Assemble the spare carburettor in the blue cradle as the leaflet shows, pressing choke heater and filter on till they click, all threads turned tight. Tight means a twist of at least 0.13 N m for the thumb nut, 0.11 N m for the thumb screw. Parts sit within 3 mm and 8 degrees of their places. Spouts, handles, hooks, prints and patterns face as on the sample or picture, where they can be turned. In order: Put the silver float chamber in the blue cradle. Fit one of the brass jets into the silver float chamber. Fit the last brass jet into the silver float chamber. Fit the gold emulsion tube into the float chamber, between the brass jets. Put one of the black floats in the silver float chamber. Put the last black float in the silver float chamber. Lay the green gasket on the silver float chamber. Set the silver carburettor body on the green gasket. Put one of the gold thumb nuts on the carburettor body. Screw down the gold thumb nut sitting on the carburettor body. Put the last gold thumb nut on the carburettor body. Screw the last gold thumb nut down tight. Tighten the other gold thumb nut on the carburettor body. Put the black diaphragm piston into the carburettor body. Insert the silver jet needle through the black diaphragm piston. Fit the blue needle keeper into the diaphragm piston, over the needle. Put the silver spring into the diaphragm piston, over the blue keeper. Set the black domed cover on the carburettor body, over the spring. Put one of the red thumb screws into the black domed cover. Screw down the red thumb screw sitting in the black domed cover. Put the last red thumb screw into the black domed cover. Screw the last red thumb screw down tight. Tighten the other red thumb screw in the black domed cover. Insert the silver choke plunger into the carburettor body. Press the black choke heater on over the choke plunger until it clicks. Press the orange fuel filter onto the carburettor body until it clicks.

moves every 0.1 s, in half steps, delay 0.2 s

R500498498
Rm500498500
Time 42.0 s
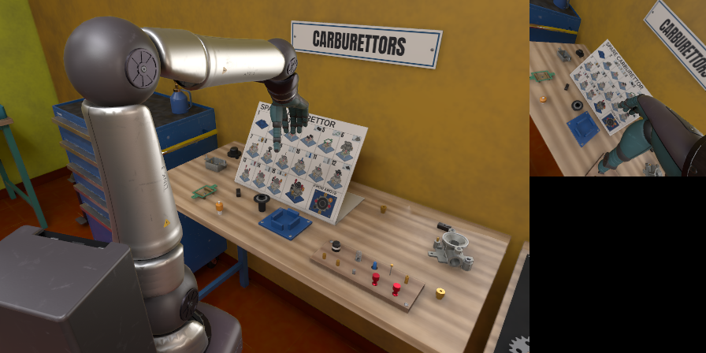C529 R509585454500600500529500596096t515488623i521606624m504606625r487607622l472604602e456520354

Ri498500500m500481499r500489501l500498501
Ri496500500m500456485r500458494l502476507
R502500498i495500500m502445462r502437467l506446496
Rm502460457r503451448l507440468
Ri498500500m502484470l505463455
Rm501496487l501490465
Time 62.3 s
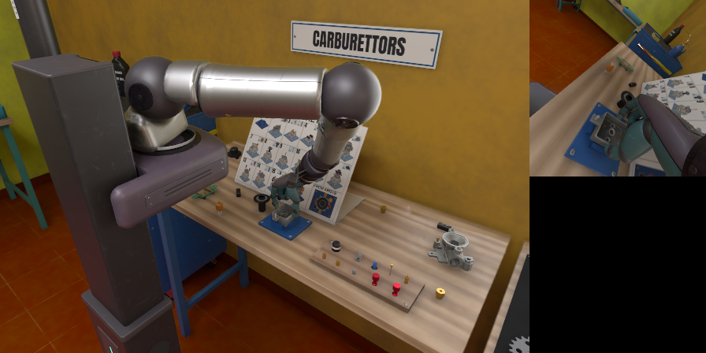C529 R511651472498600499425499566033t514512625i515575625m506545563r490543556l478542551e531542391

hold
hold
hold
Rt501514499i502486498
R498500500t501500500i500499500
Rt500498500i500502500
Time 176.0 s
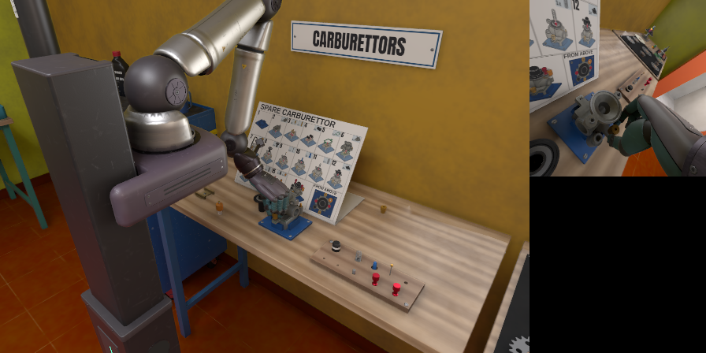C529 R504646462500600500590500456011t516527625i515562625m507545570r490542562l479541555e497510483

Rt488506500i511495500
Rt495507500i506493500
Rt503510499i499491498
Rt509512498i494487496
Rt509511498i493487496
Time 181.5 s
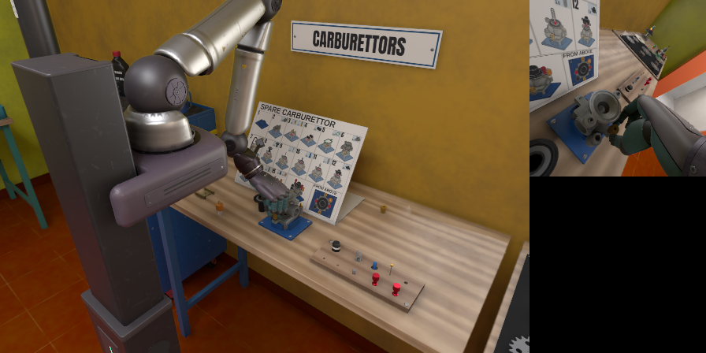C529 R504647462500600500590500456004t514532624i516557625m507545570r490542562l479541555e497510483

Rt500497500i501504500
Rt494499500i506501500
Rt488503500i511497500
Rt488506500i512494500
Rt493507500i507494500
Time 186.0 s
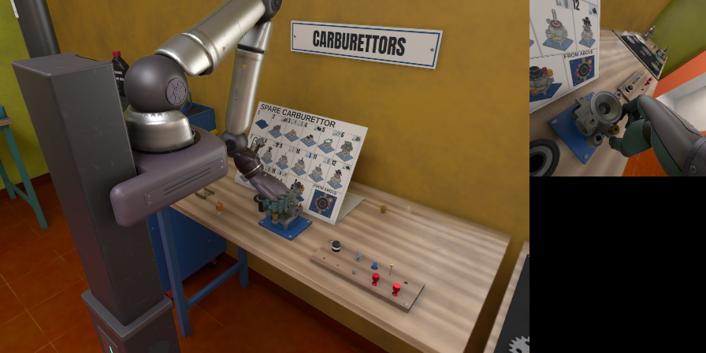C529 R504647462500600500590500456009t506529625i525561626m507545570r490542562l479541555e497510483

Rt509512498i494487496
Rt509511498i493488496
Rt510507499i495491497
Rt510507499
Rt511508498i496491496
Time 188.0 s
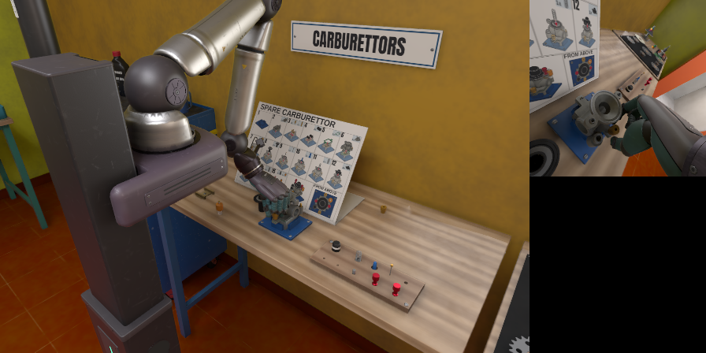C529 R504647462500600500590500456009t506529625i526560626m507545570r490542562l479541555e497510483

Rt510512498i493487496
Rt511507499i495491497
Rt511506499
Rt511507498i496491496
Rt511508497i495491495
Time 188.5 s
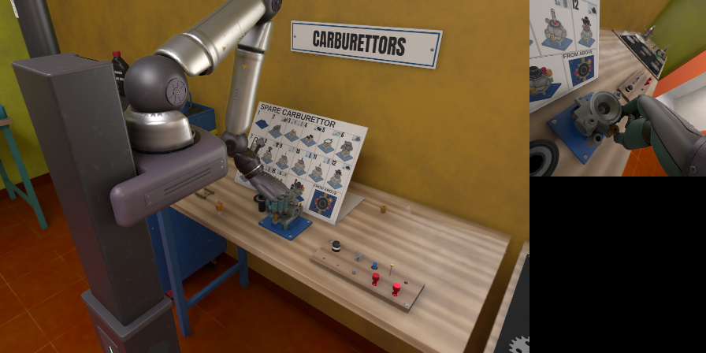C529 R504647462500600500590500456000t506536625i525555626m507545570r490542562l479541555e497510483

Rt511509497i495490495
Rt511510496
Rt511511496i497489495
Ri497488496
hold
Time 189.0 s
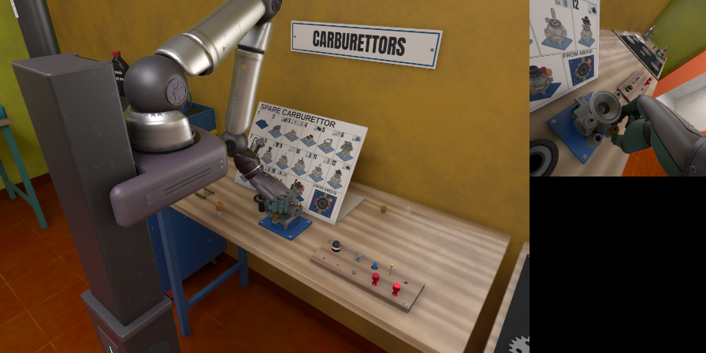C529 R504647462500600500590500456003t510533624i520557626m507545570r490542562l479541555e497510483

Rt504499500i498502500
Rt503496500i500505500
Rt502495500
Rt498497500i503503500
Rt491500500i508500500
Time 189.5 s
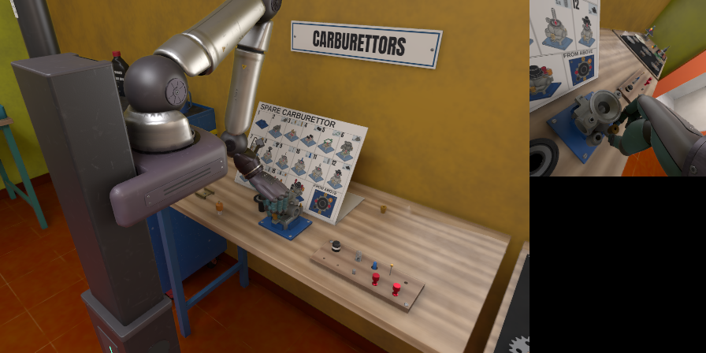C529 R504647462500600500590500456009t516529624i516561626m507545570r490542562l479541555e497510483

Rt487504500i511496500
Rt489507500i511494500
Rt496508499i504493499
Rt504510499i497490498
Rt509512498i493487496
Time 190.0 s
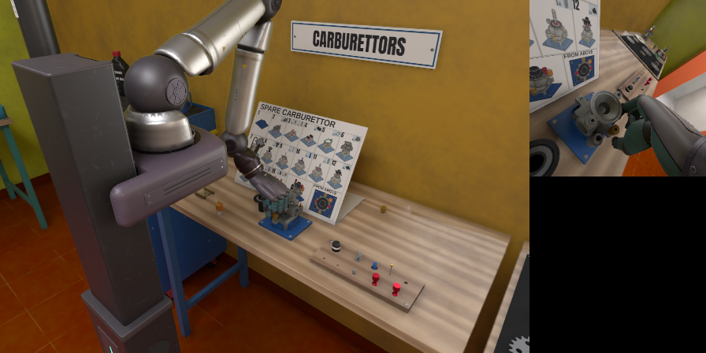C529 R504647462500600500590500456005t503532625i529558626m507545570r490542562l479541555e497510483

Rt511508499
Ri495491497
Rt510507499
Rt510508498i495491496
Rt511509497
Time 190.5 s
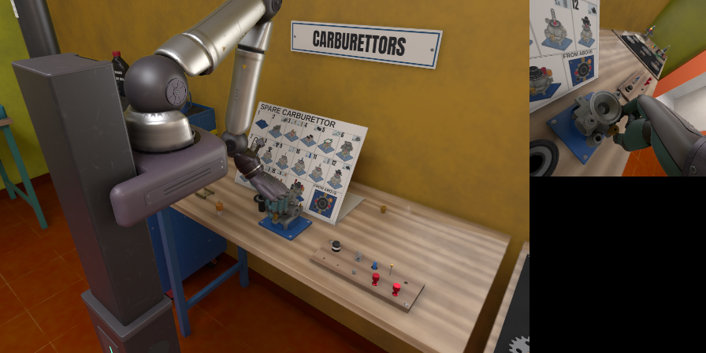C529 R504647462500600500590500456000t506535624i525555626m507545570r490542562l479541555e497510483

Ri496490495
Rt511510496i496489495
Rt511511496
hold
Rt504499500i498501500
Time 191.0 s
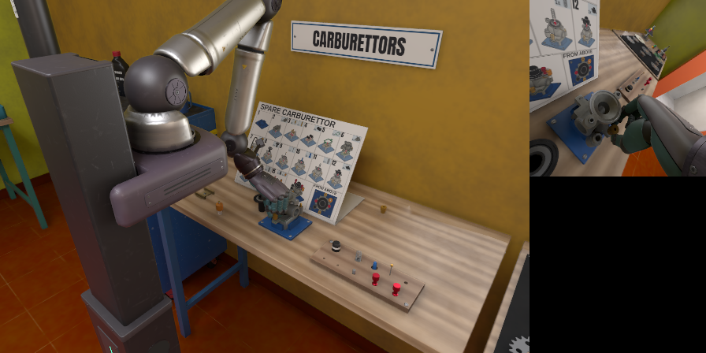C529 R504647462500600500590500456003t510533624i519557626m507545570r490542562l479541555e497510483

Rt504497500i499503500
Rt503495500i499505500
Rt500497500i501504500
Rt493499500i506502500
Rt488503500i511498500
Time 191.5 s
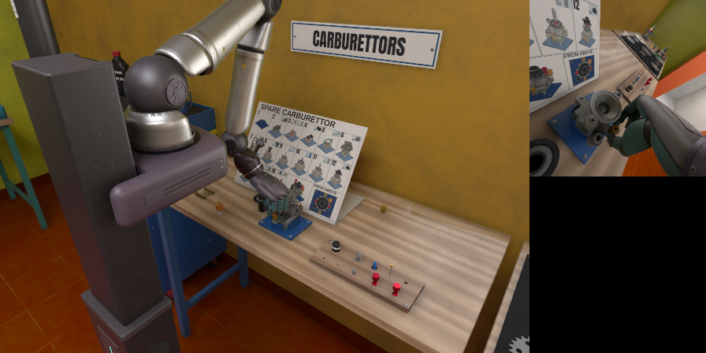C529 R504647462500600500590500456010t517528624i516560626m507545570r490542562l479541555e497510483

Rt488506500i512494500
Rt493507500i507493500
Rt501509499i500491498
R500500498t507512499i494488497
Rt510512498i493487496
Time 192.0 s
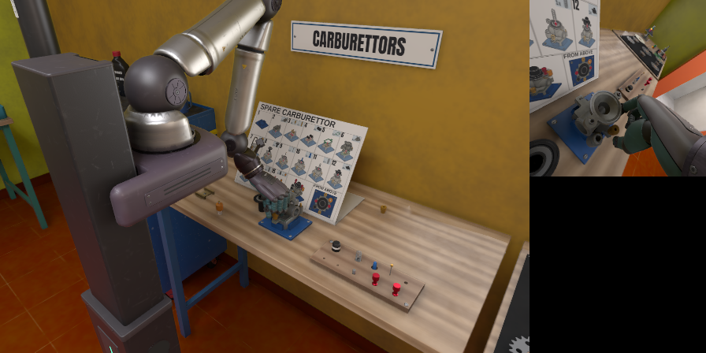C529 R505647462500600500590500456003t503533625i529557626m507545570r490542562l479541555e497510483

Rt510507499i495491497
hold
Rt510507498i495491496
Rt511508497
Rt512509497i495490495
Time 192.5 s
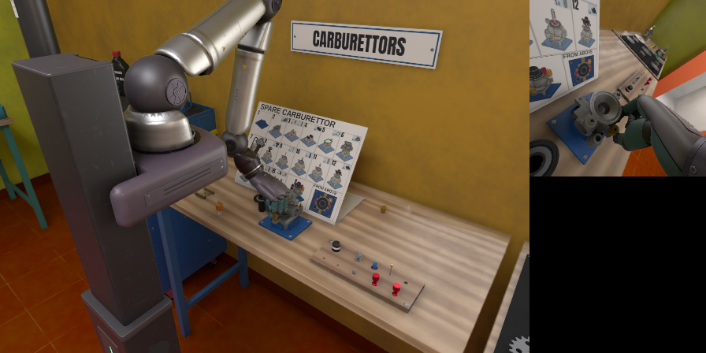C529 R505647462500600500590500456000t506536625i526554626m507545570r490542562l479541555e497510483

Ri496490495
Rt511512496i496489495
hold
Rt508513496i499488496
Rt504498500i499502500
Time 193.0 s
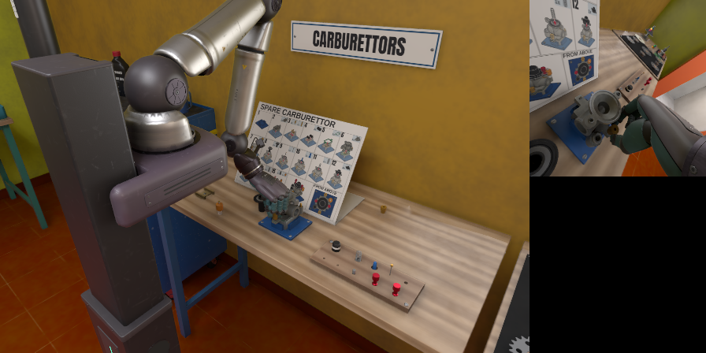C529 R504647462500600500590500456004t513532625i518557626m507545570r490542562l479541555e497511483

Rt503495500i499505500
Ri500505500
Rt497498500i504503500
Rt490501500i509499500
Rt487505500i512496500
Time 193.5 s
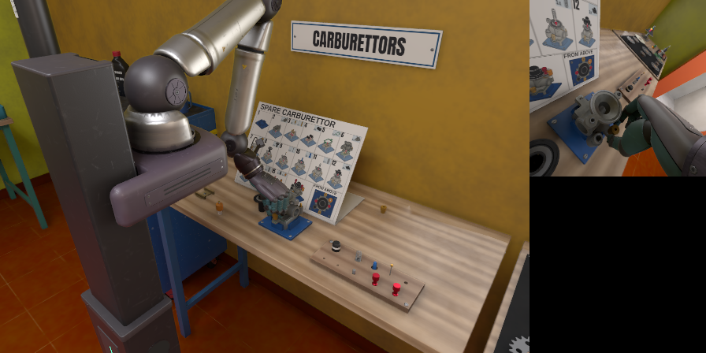C529 R504647462500600500590500456011t517527625i516562626m507545570r490542562l479541555e497510483

Rt490507500i509494500
Rt498508499i503493499
Rt505511499i496489498
Rt509512498i493487496
Rt510507499
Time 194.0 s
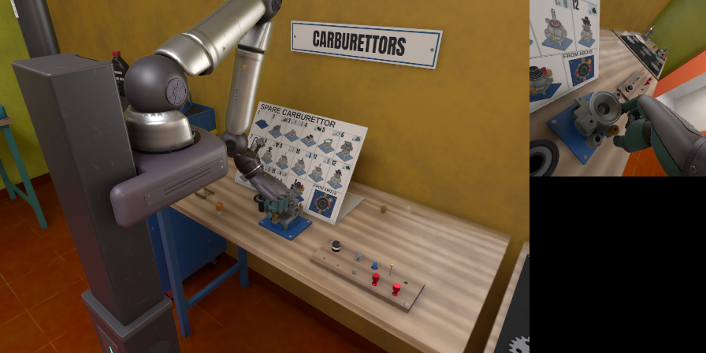C529 R505647462500600500590500456001t504535624i528556625m507545570r490542562l479541555e497510483

Rt510507499i495491497
Rt510507498i496491496
Rt511508498i496491496
Rt511509497i496490495
Ri495490495
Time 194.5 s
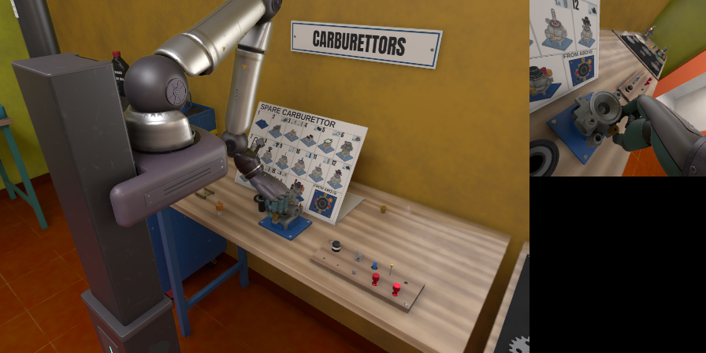C529 R505647462500600500590500456001t507534625i524555626m507545570r490542562l479541555e497510483

Rt511511496
Rt510512496i497488496
hold
Rt504499500i499501500
Rt503496500i500504500
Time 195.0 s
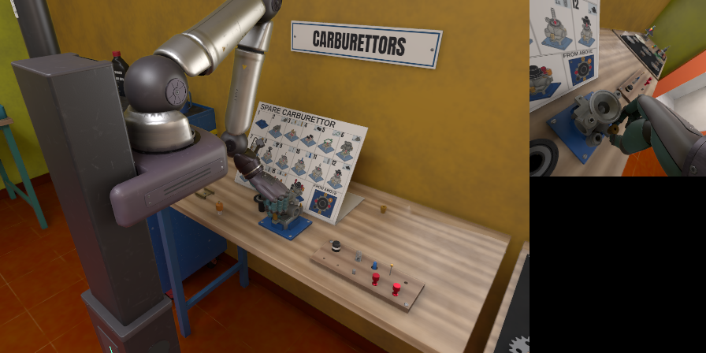C529 R504647462500600500590500456005t514532624i516557626m507545570r490542562l479541555e497511483

Rt502496500i499505500
Rt499497500i502504500
Rt492500500i507501500
Rt488504500i512497500
Rt488506500i511494500
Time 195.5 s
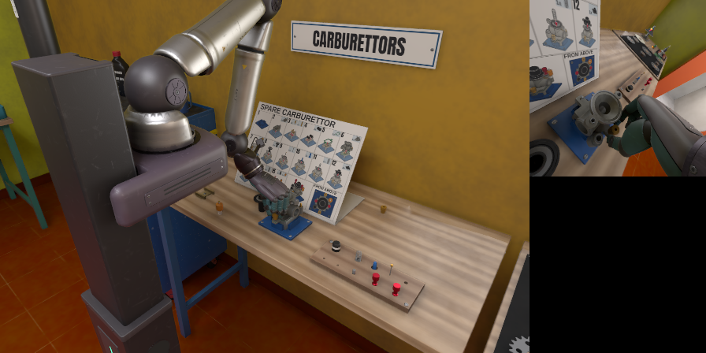C529 R505647462500600500590500456012t515527625i517563626m507545570r490542562l479541555e497510483

Rt494507499i505493499
Rt502509499i498491498
Rt509512498i494487496
Rt510511498i494488496
Rt510507499i495491497
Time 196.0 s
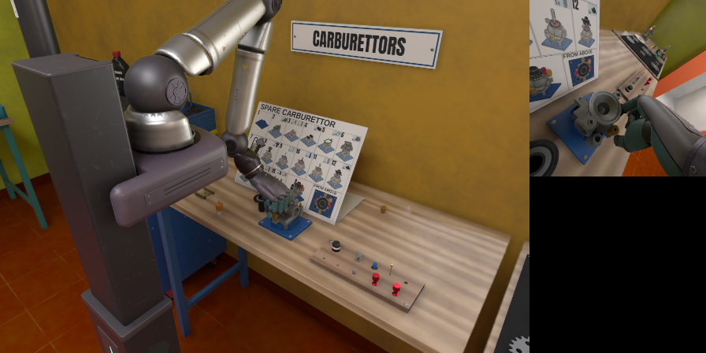C529 R505647462500600500590500456000t504536624i527554625m507545570r490542562l479541555e497510483

Rt510507499
Rt511507498i496491496
Rt511508497i495490495
Rt511509497
Rt511510497i495489496
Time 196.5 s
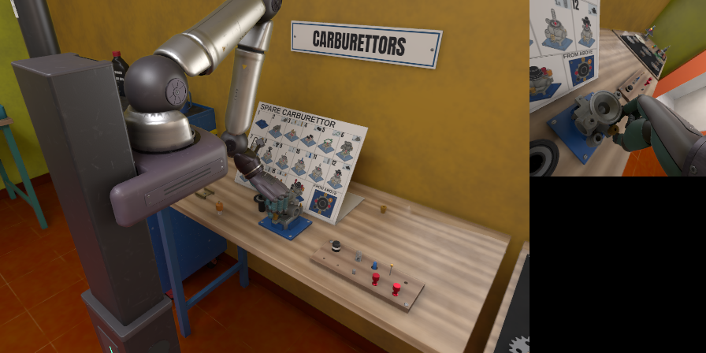C529 R505647462500600500590500456000t507535624i524555626m507545570r490542562l479541555e497510483

Rt511512497
Rt510513496
hold
Rt503498500i499503500
Rt503495500i499505500
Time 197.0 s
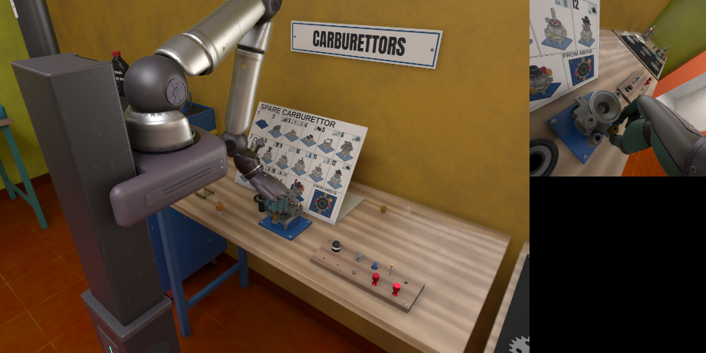C529 R504647462500600500590500456005t514532625i516558626m507545570r490542562l479541555e497510483

Rt501495500
Rt496498500i505502500
Rt489502500i510499500
Rt487506500i512495500
Rt491507499i508494499
